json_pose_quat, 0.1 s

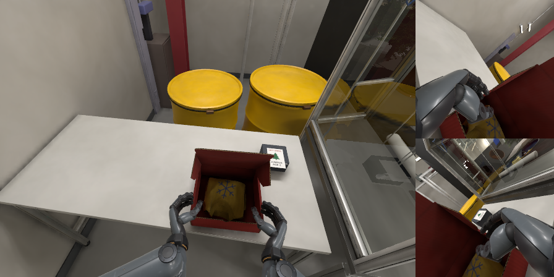R 413 -137 154, 82 53 -19, 51 -84 -17, 27, tips 17 25 124, 26 69 125, 6 69 125, -15 69 121. L 416 91 152, 81 -56 -17, -53 -83 19, 28, tips 17 -25 124, 26 -69 125, 6 -69 124, -15 -69 121. Base. Head 7 46. Camera 130 10 769, 69 8 -72, 12 -99 0
{"right": {"position": [0.413, -0.137, 0.154], "rotation": [0.233, -0.754, -0.155, -0.594], "gripper": 0.027, "thumb": [0.017, 0.025, 0.124], "index": [0.026, 0.069, 0.125], "middle": [0.006, 0.069, 0.125], "ring": [-0.015, 0.069, 0.121]}, "left": {"position": [0.416, 0.091, 0.152], "rotation": [0.250, 0.750, -0.156, 0.592], "gripper": 0.028, "thumb": [0.017, -0.025, 0.124], "index": [0.026, -0.069, 0.125], "middle": [0.006, -0.069, 0.124], "ring": [-0.015, -0.069, 0.121]}, "base": [0.000, 0.000, 0.000], "head": [0.119, 0.800]}

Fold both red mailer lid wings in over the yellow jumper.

{"right": {"position": [0.394, -0.137, 0.159], "rotation": [0.244, -0.754, -0.161, -0.588], "gripper": 0.028, "thumb": [0.017, 0.024, 0.124], "ring": [-0.014, 0.069, 0.121]}, "left": {"position": [0.401, 0.094, 0.158], "rotation": [0.263, 0.751, -0.160, 0.583], "thumb": [0.017, -0.024, 0.124], "ring": [-0.014, -0.069, 0.121]}}
